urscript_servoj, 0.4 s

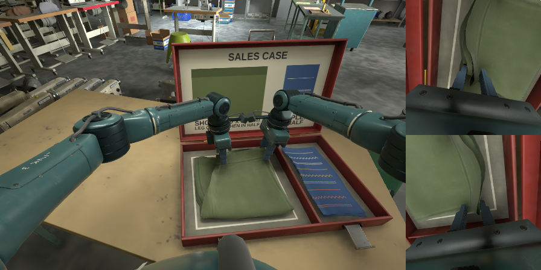R joints 81 16 -99 46 101 -79 -75, 585 -144 62, -12 11 -99, 97 23 -10, 30. L joints 74 6 -85 54 84 -79 -30, 548 1 60, -7 -16 -99, -97 -23 10, 30. Torso joints 396. Base. Head 8 42. Camera 112 12 551, 74 10 -67, 14 -99 0
servoj([1.4114, 0.2827, -1.7213, 0.8015, 1.7565, -1.3787, -1.3025]) # right
rq_move(186) # right
servoj([1.2873, 0.1051, -1.4825, 0.9370, 1.4694, -1.3800, -0.5213]) # left
rq_move(186) # left
set_torso([0.396])
set_base([0.000, 0.000, 0.0000])
set_head([0.1394, 0.7317])

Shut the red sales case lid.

servoj([1.4093, 0.2540, -1.7145, 0.7466, 1.7551, -1.3808, -1.3277]) # right
rq_move(180) # right
servoj([1.2925, 0.0900, -1.4793, 0.8971, 1.4660, -1.3774, -0.5503]) # left
rq_move(179) # left
set_base([0.000, 0.000, 0.0001])
